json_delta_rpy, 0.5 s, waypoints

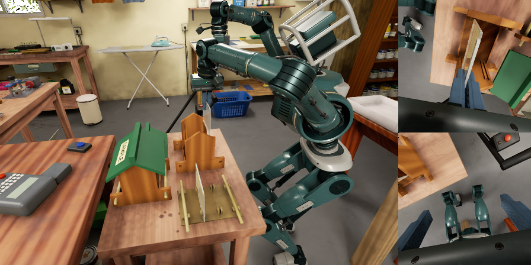R 409 -77 339, 0 0 -100, 0 -100 0, 110. L 450 161 234, 3 -10 -99, 97 24 0, 3. Base. Camera 412 920 560, 8 -86 -50, -100 -8 -2

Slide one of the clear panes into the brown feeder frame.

{"right": {"position": {"x": 0.0, "y": -0.1, "z": 0.0}}, "left": {"position": {"x": 0.2, "y": 4.4, "z": -65.5}, "rotation": {"roll": -1.8, "pitch": -0.3, "yaw": 0.0}, "grip": 0.00}}
